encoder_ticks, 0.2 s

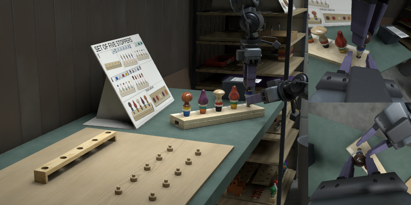R joints 73 42 -103 117 -74 -22 149, 346 -179 119, 0 0 -100, -25 97 0, 36. L joints 21 12 -103 88 48 -25 28, 324 -160 64, 70 -62 -36, -66 -75 0, 43. Torso joints 687. Base. Camera 370 1478 439, 18 -96 -23, -98 -18 -1
2880,2525,880,3383,1208,1800,3744,36,2289,2190,875,3053,2596,1761,2361,43,687,0,0,2048

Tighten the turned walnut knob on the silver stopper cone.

2881,2525,881,3384,1206,1801,3745,26,2277,2216,857,3085,2628,1769,2338,43,687,0,0,2048
